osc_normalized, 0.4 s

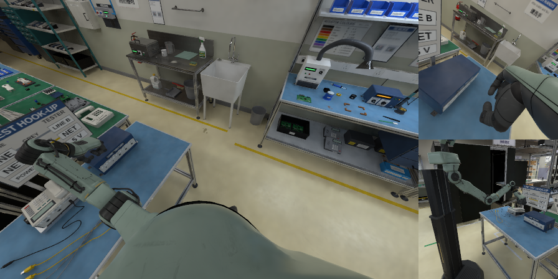R 612 476 267, 7 11 -99, 86 -51 0, 9, tips 22 36 128, 23 77 130, 8 53 89, -14 48 80. Base. Head -12 50. Camera 105 -15 876, 63 -13 -77, -20 -98 0

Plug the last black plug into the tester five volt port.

[-0.003, 0.003, 0.000, 0.000, 0.000, 0.000, 0.83, 0.000, 0.000, 0.000, 0.000, 0.000, 0.000, 0.000, 0.000, 0.000, 0.000, 0.000, 0.000, 0.248, 0.024, 0.322, 0.000, 0.000]
